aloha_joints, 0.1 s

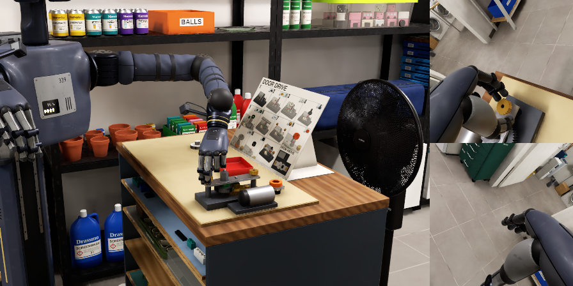R joints 3 113 14 122 95 -61 40, 454 -353 306, 0 0 -100, 100 0 0, 96, tips 15 -12 123, 21 106 124, 4 106 125, -13 107 122, -28 104 102. L joints 86 58 -96 105 101 -47 -26, 513 181 95, 0 0 -100, -40 92 0, 32, tips 15 -24 124, 24 -70 125, 7 -70 125, -10 -40 66, -21 -39 59. Torso joints 672. Base. Camera 1283 -882 590, -55 78 -29, 82 58 0
[1.506, 1.007, -1.679, 1.825, 1.763, -0.827, -0.455, 0.33, 0.015, -0.024, 0.124, 0.024, -0.070, 0.125, 0.007, -0.070, 0.125, -0.010, -0.040, 0.066, -0.021, -0.039, 0.059, 0.045, 1.968, 0.240, 2.122, 1.661, -1.069, 0.695, 1.00, 0.015, -0.012, 0.123, 0.021, 0.106, 0.124, 0.004, 0.106, 0.125, -0.013, 0.107, 0.122, -0.028, 0.104, 0.102, 0.672, 0.000, 0.000, 0.000]

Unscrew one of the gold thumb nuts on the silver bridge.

[1.466, 0.922, -1.614, 1.651, 2.025, -1.039, -0.980, 0.33, 0.015, -0.024, 0.124, 0.024, -0.069, 0.125, 0.007, -0.070, 0.125, -0.010, -0.041, 0.066, -0.021, -0.039, 0.059, 0.044, 1.969, 0.240, 2.121, 1.662, -1.069, 0.694, 1.00, 0.015, -0.012, 0.123, 0.021, 0.106, 0.124, 0.004, 0.106, 0.125, -0.013, 0.107, 0.122, -0.028, 0.104, 0.102, 0.672, 0.000, 0.000, 0.000]
